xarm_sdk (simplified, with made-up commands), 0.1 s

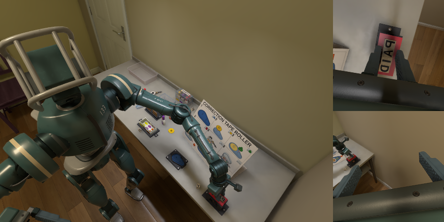R 398 -308 554, 83 38 -40, 49 -85 22, 110. L 656 190 101, 28 -7 -96, -24 -97 0, 28. Base. Camera 617 -203 1020, -39 56 -73, 82 57 0
right.set_servo_cartesian([397.5, -308.5, 553.9, 151.8, -62.9, 55.3])
right.set_gripper_position(850)
left.set_servo_cartesian([655.6, 189.6, 101.3, -179.9, -16.8, -14.2])
left.set_gripper_position(213)
base.move(0.0, 0.0, 0.0)

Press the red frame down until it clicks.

right.set_servo_cartesian([397.7, -308.4, 553.3, 151.9, -62.9, 55.3])
left.set_servo_cartesian([655.6, 189.6, 108.3, -179.9, -16.8, -14.2])
base.move(-0.1, -0.1, 0.0)
